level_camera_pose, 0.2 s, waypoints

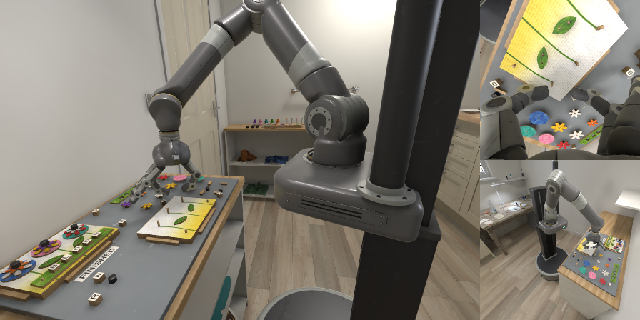R -227 322 651, -4 100 -1, -93 -4 -37, 37, tips 0 -31 158, 30 125 157, 0 29 160, -30 125 157. Base. Camera 401, -2 32 95, 100 5 0
R443580413496600499407496463037t500500500i500500500m500500500r500500500 B500500500

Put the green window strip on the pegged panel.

R431580420497600499417497445037t500499500r500499500 B500500499
